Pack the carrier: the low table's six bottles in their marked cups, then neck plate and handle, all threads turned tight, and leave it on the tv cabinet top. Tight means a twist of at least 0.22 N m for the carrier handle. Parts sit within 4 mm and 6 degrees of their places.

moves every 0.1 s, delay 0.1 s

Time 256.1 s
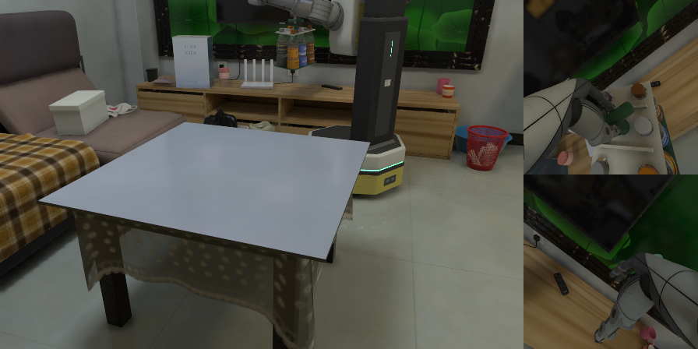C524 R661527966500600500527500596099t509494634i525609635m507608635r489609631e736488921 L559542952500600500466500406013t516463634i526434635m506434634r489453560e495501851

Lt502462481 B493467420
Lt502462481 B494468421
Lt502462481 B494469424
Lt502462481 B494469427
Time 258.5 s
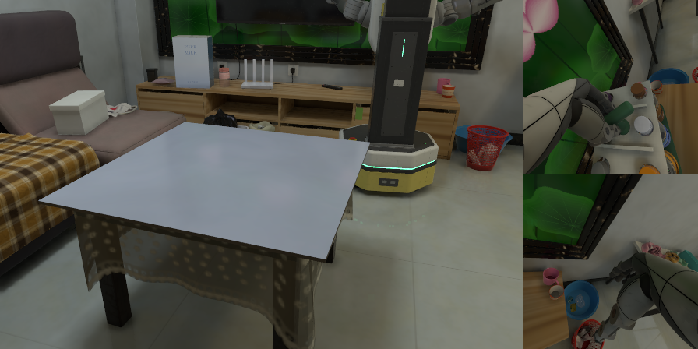C524 R804527909500600500587500550099t509494634i525609635m507608635r489609631e829488820 L722542970500600500410500456013t516463634i526434635m506434635r489453560e611501943

Lt502462481
Lt502462481
Lt501462481
Lt501462481
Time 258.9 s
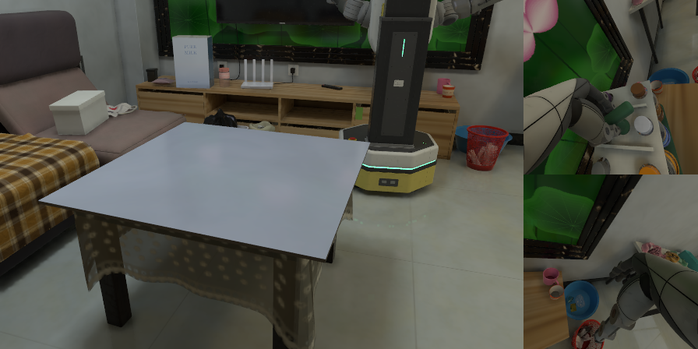C524 R804527909500600500587500550099t509494634i525609635m507608635r489609631e829488819 L722542970500600500410500456013t516463634i526434635m506434635r489453560e611501943

Lt501462481
Lt501462481
Lt501462481
Lt501462481
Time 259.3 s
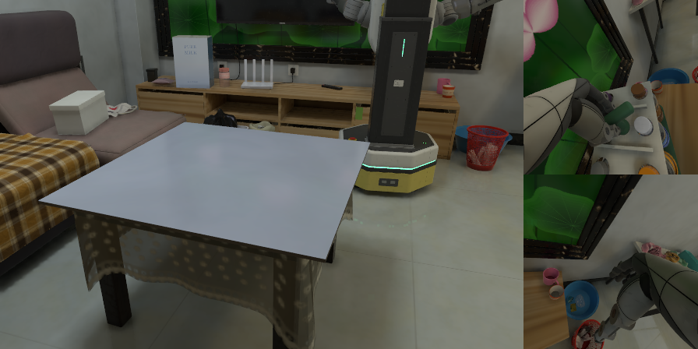C524 R804527909500600500587500550099t509494634i525609635m507608635r489609631e829488820 L722542970500600500410500456013t516463634i526434635m506434635r489453560e611501943

Lt501462481
Lt501462481
Lt501462481
L499497499t501462481
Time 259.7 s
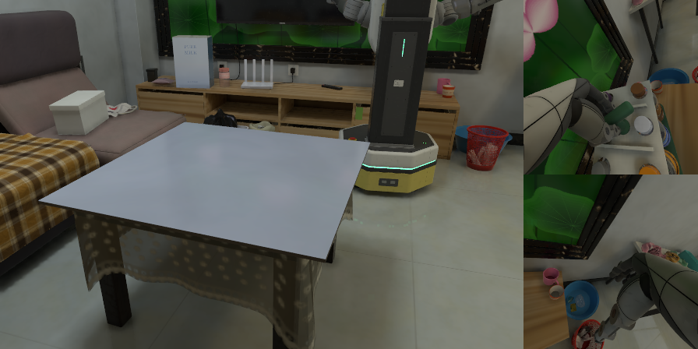C524 R804527909500600500587500550099t509494634i525609635m507608635r489609631e829488820 L722542970500600500410500456013t516463634i526434635m506434635r489453560e611501943

L498502498t501462481
L496509496t501462481
L494518495t501462481
L492525494t501462481
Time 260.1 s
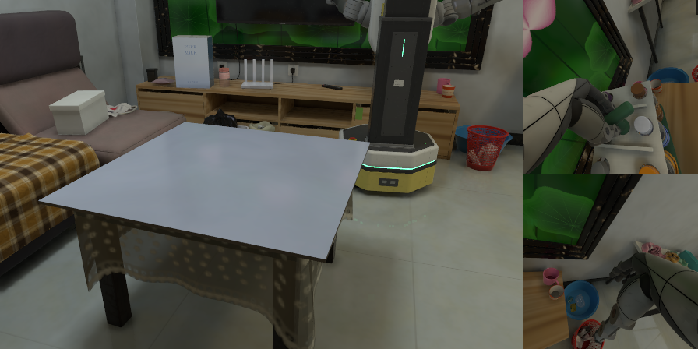C524 R804527909500600500587500550099t509494634i525609635m507608635r489609631e829488820 L721547969500600500410500456013t516463634i526434635m506434635r489453560e610504944

L491529492t501462481
L490530492t501462481
L490530491t501462481
L490530492t501462481
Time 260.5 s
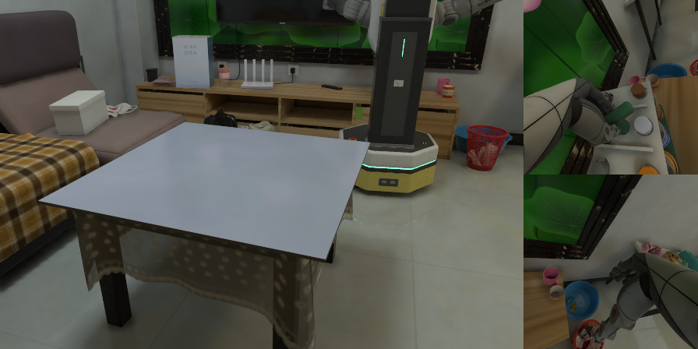C524 R804527909500600500587500550099t509494634i525609635m507608635r489609631e829488820 L717561966500600500410500456013t516463634i526434635m506434635r489453560e606513944

L492530493t501462481e493522500
L493532495t501462481e495520500
L496533497t501462481e498521499
L498534498t501462481e499525499
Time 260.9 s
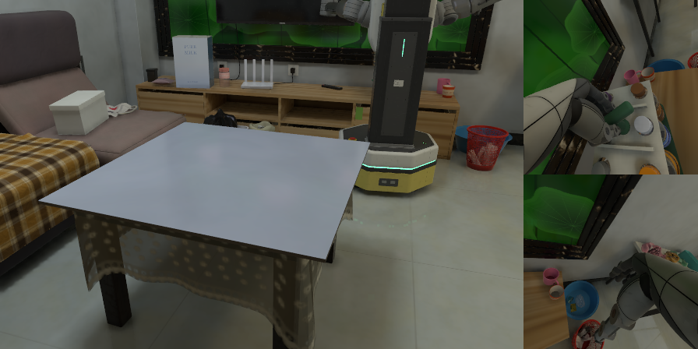C524 R804527909500600500587500550099t509494634i525609635m507608635r489609631e829488820 L715576964500600500410500456013t516463634i526434635m506434635r489453560e603523944

L499529499t501462481e501523499
L499523498t501462481e501517499
L500513498t501462481e503508500
L500505499t501462481e502505500
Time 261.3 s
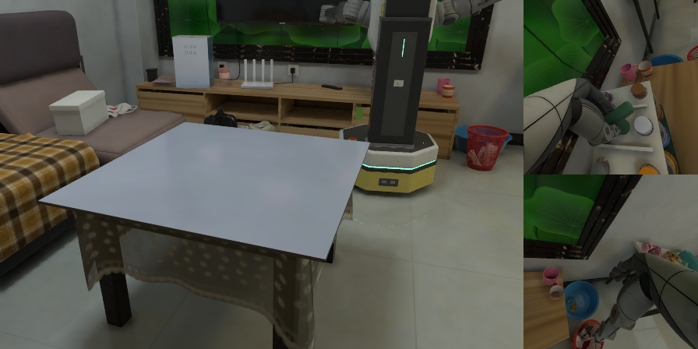C524 R804527909500600500587500550099t509494634i525609635m507608635r489609631e829488819 L714587964500600500410500456013t516463634i526434635m506434635r489453560e603530943

L499499499t501462481e501502500
L499497499t501462481e500500500
Lt500462481e502496501
Lt500462481
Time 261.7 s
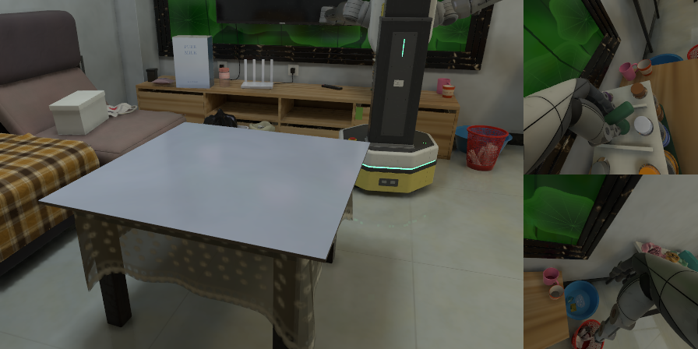C524 R804527909500600500587500550099t509494634i525609635m507608635r489609631e829488820 L715589964500600500410500456013t516463634i526434635m506434635r489453560e603532943

Lt500462481
Lt500462481
L499499499t500462481
L499505499t500462481
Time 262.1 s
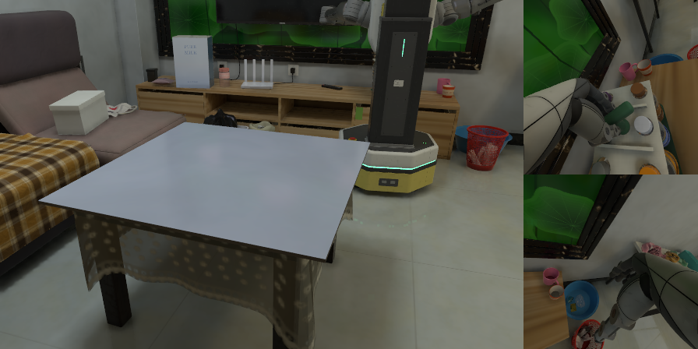C524 R804527909500600500587500550099t509494634i525609635m507608635r489609631e829488820 L715589964500600500410500456013t516463634i526434635m506434635r489453560e603532943

L499510499t500462481
L499510499t500462481
L502508500t500462481
L505508501t500462481
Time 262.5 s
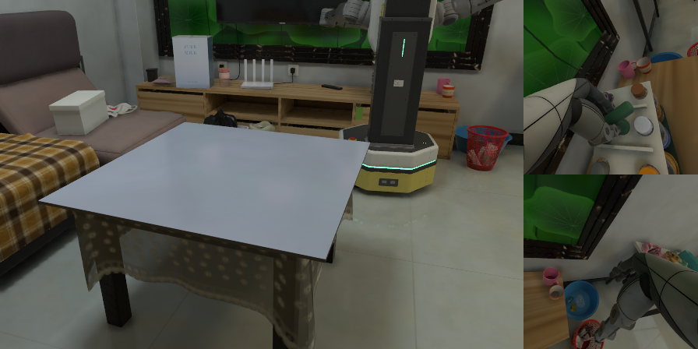C524 R804527909500600500587500550099t509494634i525609635m507608635r489609631e829488820 L715594965500600500410500456013t516463634i526434635m506434635r489453560e604535943

L508507502t500462481
L509503503t500463482i496522491
L509501503t500464482
L509503503t500464482i496523490
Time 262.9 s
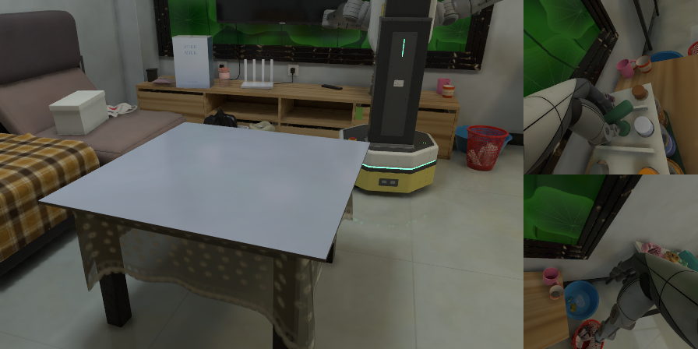C524 R804527909500600500587500550099t509494634i525609635m507608635r489609631e829488820 L718597966499600499410499456013t517462634i526433635m507434635r489453560e607538943

L510504503t500464482
L510505503t500464482
L507505503t500464482
L504503501t500463482i496522491
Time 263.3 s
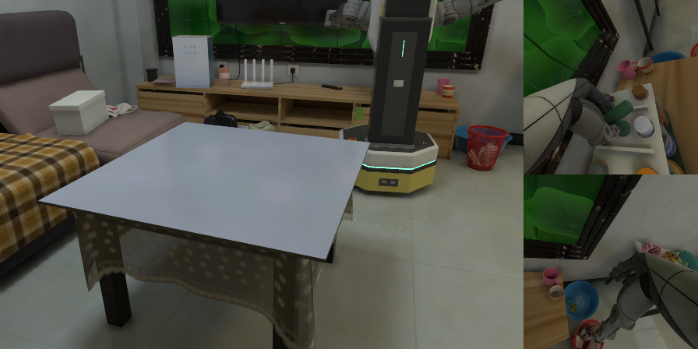C524 R804527908500600500587500550099t509494634i525609635m507608635r489609631e829488820 L722597967499600500410499457013t516463634i526434635m507434634r489453560e612538944

Lt500463482m500513494
Lt500463482
Lt499463482
Lt499463482
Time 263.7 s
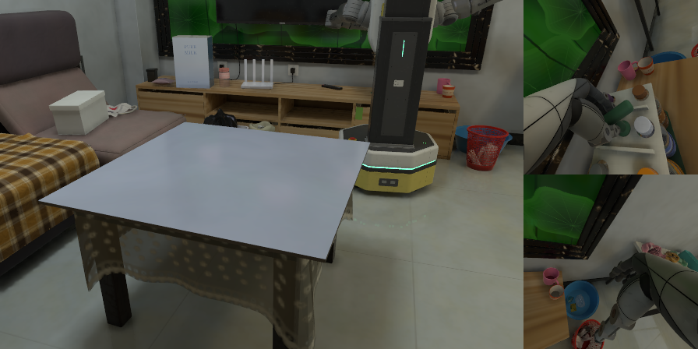C524 R804527909500600500587500550099t509494634i525609635m507608635r489609631e829489820 L723597968499600500410499456013t516463634i526434635m507434634r489453560e613538944

Lt499463482
L499503499500500499500t499480493i497511496m500507497
Lt500499500i500501500m500501500
Lt500501500i500499500m500499500
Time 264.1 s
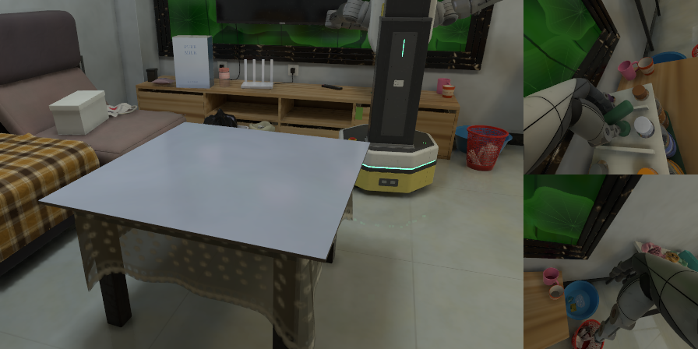C524 R804527909500600500587500550099t509494634i525609635m507608635r489609631e829488820 L723597968500600500410500456014t516464634i526433635m507434635r489453560e613538944

hold
Lt500499499i500499500m500499500
Lt500500499i500499500m500498500
Lt499503499i500495500m500494500
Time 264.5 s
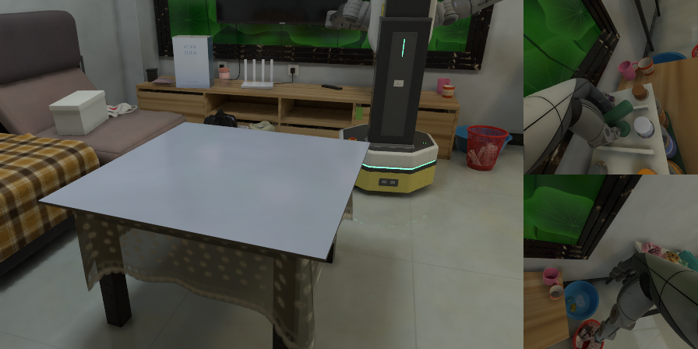C524 R804527909500600500587500550099t509494634i525609635m507608635r489609631e829488820 L723598968500600500410500456018t516466634i526432635m507432635r489453560e613539944

Lt498509500i500492500m500489500r500502505
L499494499t498512501i500489500m500489501r500503507
L499485499t498512501i499489500m500489501r500503507
L499473498t498511500i499489500m499490500r500501506
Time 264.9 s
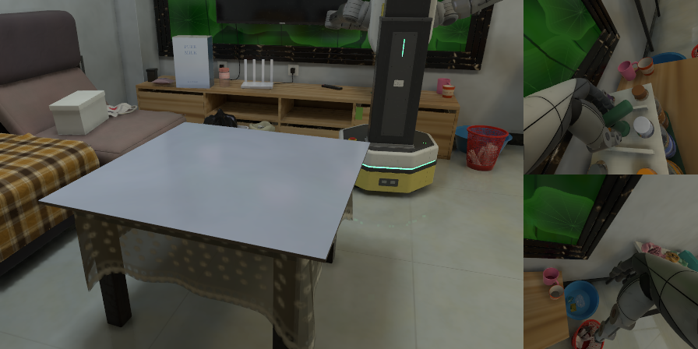C524 R804527909500600500587500550099t509494634i525609635m507608635r489609631e829488820 L723597967500600500410500456038t514476634i526422635m507421635r489456566e612539944

L498464495t498510500i500489500m499489500
L496459488t498511500i500489500m500489500
L493459480t498511500i500489500m500489500r500500501
L491461472i500493500m500493500e490475500
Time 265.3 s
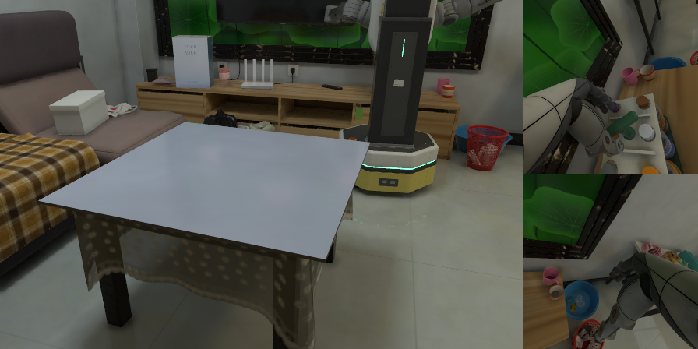C524 R804527909500600500587500550099t509494634i525609635m507608635r489609631e829488820 L722580963500600500410500456069t512491634i526406635m507406635r489456571e610529945

L490463469i500497500m500498500e489476499
L490466468e491478499
L491469470e492479499
L493474476
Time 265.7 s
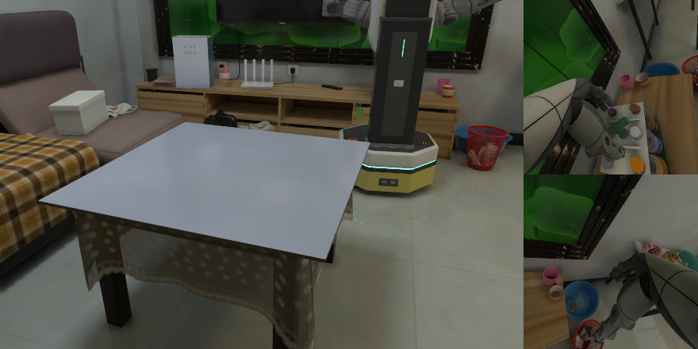C524 R804527909500600500587500550099t509494634i525609635m507608635r489609631e829488820 L718568952500600500410501456075t511495634i526403635m507403635r489457571e606521945

L495481482
L496488489
L498494495
hold
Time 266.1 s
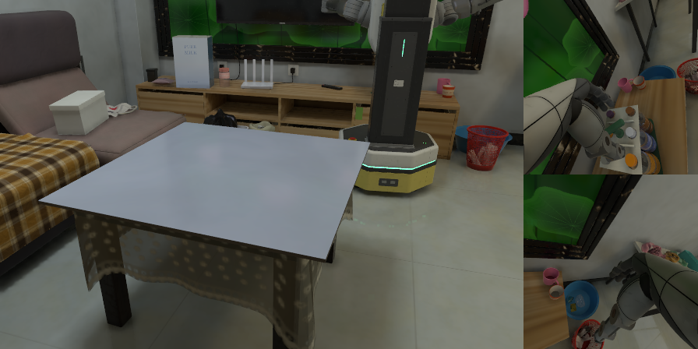C524 R804527909500600500587500550099t509494634i525609635m507608635r489609631e829488820 L717561946500600500410500456075t511495634i526403635m507403635r489457571e605516944

hold
hold
hold
hold
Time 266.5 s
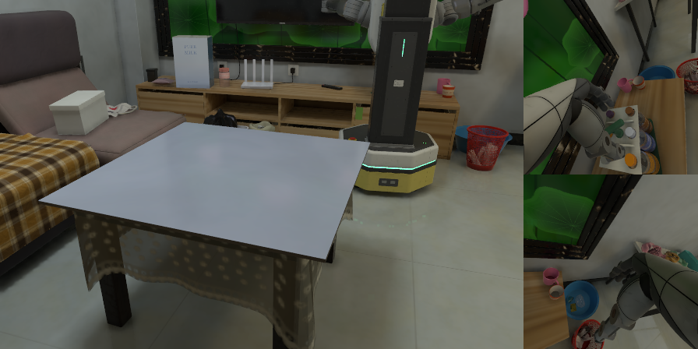C524 R804527909500600500587500550099t509494634i525609635m507608635r489609631e829488820 L717561946500600500410500456075t511495634i526403635m507403635r489457571e605515944

hold
hold
hold
hold
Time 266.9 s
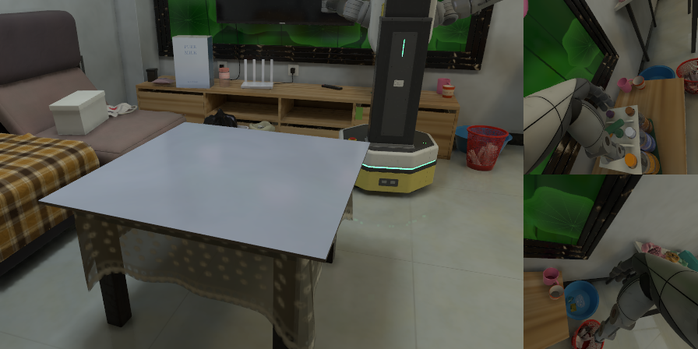C524 R804527909500600500587500550099t509494634i525609635m507608635r489609631e829488820 L717561946500600500410500456075t511495634i526403635m507403635r489457571e605515944

done
